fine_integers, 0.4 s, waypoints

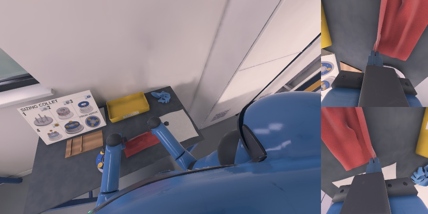R 459 -114 50, 29 0 -96, 96 2 29, 2. L 445 112 51, 29 1 -96, -96 -1 -29, 2. Base. Camera 98 -28 848, 54 -22 -81, -38 -92 0
45861,-11405,5006,20490,20821,3018,246,44470,11210,5129,-20740,20468,-3021,247,0,0,0

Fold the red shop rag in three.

43087,-11530,4877,19669,20201,4277,31,41610,11062,5011,-20085,19569,-4167,0,-10,32,1
